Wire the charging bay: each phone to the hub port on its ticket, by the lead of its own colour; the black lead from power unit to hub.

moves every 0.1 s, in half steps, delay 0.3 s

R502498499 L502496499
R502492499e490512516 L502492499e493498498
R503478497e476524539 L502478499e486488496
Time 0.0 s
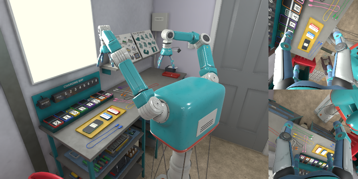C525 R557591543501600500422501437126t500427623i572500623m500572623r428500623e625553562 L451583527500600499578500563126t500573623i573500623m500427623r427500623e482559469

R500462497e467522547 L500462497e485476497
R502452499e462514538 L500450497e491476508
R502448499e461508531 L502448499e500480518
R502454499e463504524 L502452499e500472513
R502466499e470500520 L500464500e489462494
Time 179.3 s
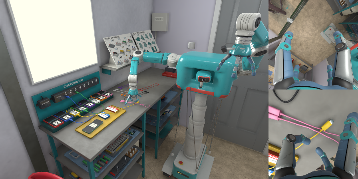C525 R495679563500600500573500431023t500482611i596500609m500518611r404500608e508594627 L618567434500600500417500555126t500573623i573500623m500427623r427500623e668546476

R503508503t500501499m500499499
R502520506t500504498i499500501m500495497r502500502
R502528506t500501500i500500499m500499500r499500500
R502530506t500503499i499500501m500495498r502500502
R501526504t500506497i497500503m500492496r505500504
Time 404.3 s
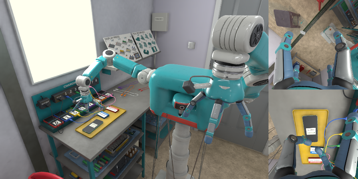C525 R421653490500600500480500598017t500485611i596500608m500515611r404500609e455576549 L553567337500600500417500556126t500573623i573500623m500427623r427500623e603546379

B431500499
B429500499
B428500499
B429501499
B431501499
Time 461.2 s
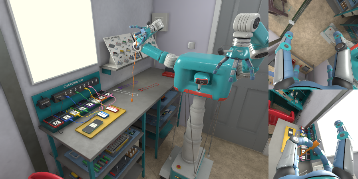C525 R499543556416534458455500589007t500490610i575500622m500510610r424500622e510567625 L609568422500600500417500556126t500573623i573500623m500427623r427500623e659546463

hold
hold
hold
hold
hold
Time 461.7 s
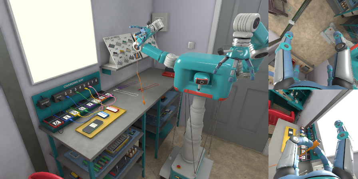C525 R499543556416534458455500589007t500490610i575500622m500510610r424500622e510567625 L609568422500600500417500556126t500573623i573500623m500427623r427500623e659546463

hold
B494500500
B483500500
B471500501
B461500501
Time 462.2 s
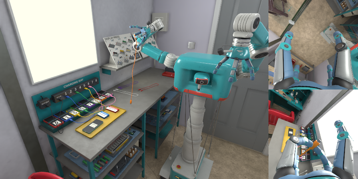C525 R499543556416534458455500589007t500490610i575500622m500510610r424500622e510567625 L609568422500600500417500556126t500573623i573500623m500427623r427500623e659546463

B451500502
B444500502
B439500503
B437500503
B439500503
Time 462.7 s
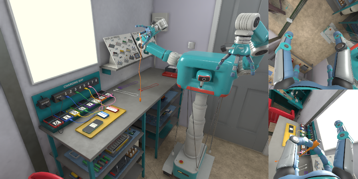C525 R511543573416534458455500589007t500490610i575500622m500510610r424500622e520567640 L621568439500600500417500556126t500573623i573500623m500427623r427500623e669545478

B443500503
B450500503
B459500503
B471500502
B483500501
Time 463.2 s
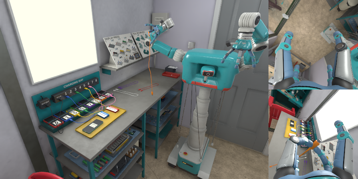C525 R529542600416533457455500589007t500490610i575500622m500510610r424500622e538567667 L640567466500600500417500555126t500573623i573500623m500427623r427500623e688545505

hold
hold
hold
hold
hold
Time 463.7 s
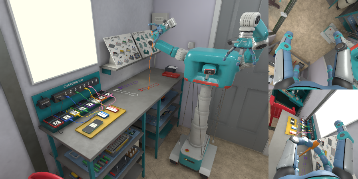C525 R535542608416534457454500589007t500490610i575500622m500510610r424500622e545567678 L646567475500600500417500555126t500573623i573500623m500427623r427500623e696545517

hold
hold
hold
hold
hold
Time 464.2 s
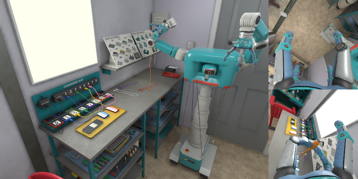C525 R535542608416534457454500589007t500490610i575500622m500510610r424500622e545567677 L646567475500600500416500555126t500573623i573500623m500427623r427500623e696546517

B500500500
hold
hold
hold
hold
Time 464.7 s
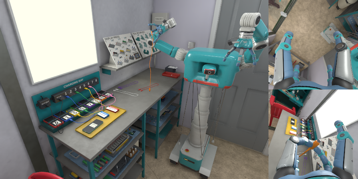C525 R535543608416534457454500589007t500490610i575500622m500510610r424500622e545567677 L646567475500600500416500555126t500573623i573500623m500427623r427500623e696546517

hold
hold
hold
hold
hold
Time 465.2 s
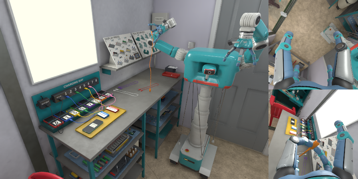C525 R535543608416534457454500589007t500490610i575500622m500510610r424500622e545567677 L646568475500600500416500555126t500573623i573500623m500427623r427500623e696546517

hold
hold
hold
hold
R500506503502500499500
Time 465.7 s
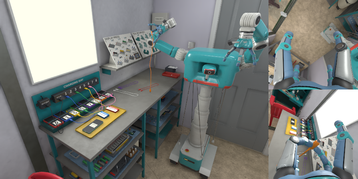C525 R535543608416534457454500589007t500490610i575500622m500510610r424500622e545567677 L646568475500600500416500555126t500573623i573500623m500427623r427500623e696546517

R498516504503500495500
R498524504503500492500
R495532504505500490500
R493544504506500489500
R492550507510500487500
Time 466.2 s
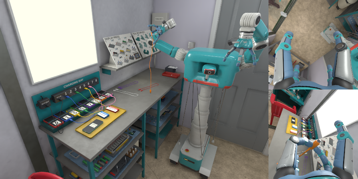C525 R534545608417537457454500589007t500490610i575500622m500510610r424500622e545567679 L646568475500600500416500555126t500573623i573500623m500427623r427500623e696546517

R491556508510502484500
R491560505508502482500
R491560505510500484500
R491560508510500484500
R491560508510500484500
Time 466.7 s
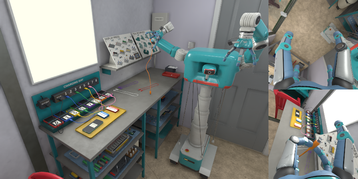C525 R532560609422550462455498589007t500490610i575500622m500510610r424500622e553566690 L646567475500600500416500555126t500573623i573500623m500427623r427500623e696546517

R490562506508500482500
R490562506508502482500
R490560506511502482500
R490560506511500482500
R490560506510500484500
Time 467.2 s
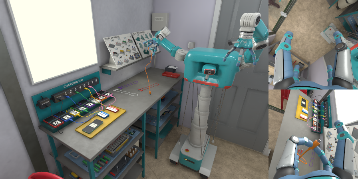C525 R529578611431565467455498589007t500490610i575500622m500510610r424500622e561563697 L646567475500600500416500555126t500573623i573500623m500427623r427500623e696546517

R491560508510502484500
R490560506510502484500
R490556503508502485500
R491554505508502485500
R494546505507500486500
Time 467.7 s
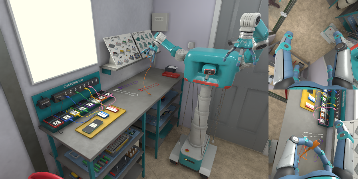C525 R527596612443578475456496590007t500490610i575500622m500510610r424500622e562563698 L646567475500600500416500555126t500573623i573500623m500427623r427500623e696546517

R494538505506500489500
R495526504505500493500
R497516503503500495500
R500508503
hold
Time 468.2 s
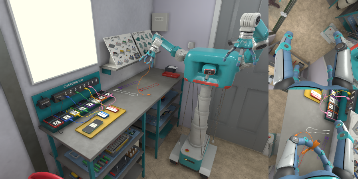C525 R525609614453586482456495590007t500490610i575500622m500510610r424500622e559563695 L646567475500600500416500555126t500573623i573500623m500427623r427500623e696546517

R501498502
hold
hold
hold
hold
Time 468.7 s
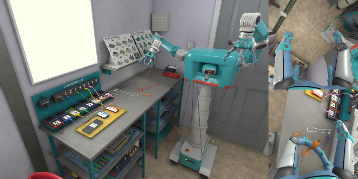C525 R524611614454587482456495590007t500490610i575500622m500510610r424500622e559564695 L646567475500600500416500555126t500573623i573500623m500427623r427500623e696546517

R500496500
hold
hold
hold
hold
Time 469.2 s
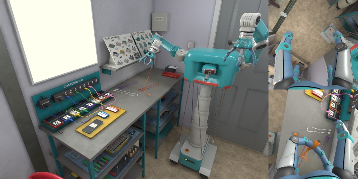C525 R524611614454587482456495590007t500490610i575500622m500510610r424500622e558564695 L646567475500600500416500555126t500573623i573500623m500427623r427500623e696546517

hold
hold
hold
hold
hold
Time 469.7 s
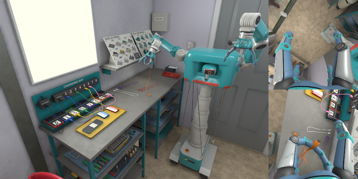C525 R524611614454587482456495590007t500490610i575500622m500510610r424500622e558564695 L646567475500600500416500555126t500573623i573500623m500427623r427500623e696546517

hold
hold
hold
hold
B504500500
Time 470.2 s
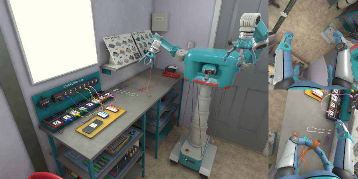C525 R524611614454587482456495590007t500490610i575500622m500510610r424500622e558564695 L646567475500600500416500555126t500573623i573500623m500427623r427500623e696546517

B514500500
B526500500
B536500500
B545500500
B554500500
B560500501
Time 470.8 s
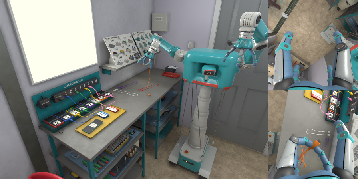C525 R520611607454587482456495590007t500490610i575500622m500510610r424500622e555564689 L642567468500600500416500555126t500573623i573500623m500427623r427500623e692545512

B563500501
B563500501
B560500501
B556500501
B549500501
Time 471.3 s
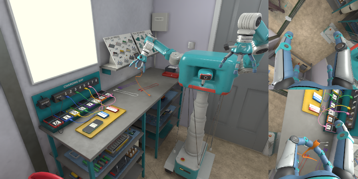C525 R502611580454587482456495590007t500490610i575500622m500510610r424500622e539564664 L624568441500600500416500555126t500573623i573500623m500427623r427500623e676545487

B540500501
B529500501
B516500501
hold
hold
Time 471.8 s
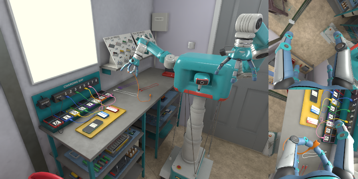C525 R487611557454587483456495589007t500490610i575500622m500510610r424500622e523564641 L609568418500600501416500555126t500573623i573500623m500427623r427500623e661546463

hold
hold
hold
hold
hold
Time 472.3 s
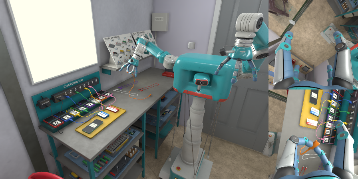C525 R486611556454587482456495589007t500490610i575500622m500510610r424500622e521564637 L609567417500600500416500555126t500573623i573500623m500427623r427500623e658545460

hold
hold
hold
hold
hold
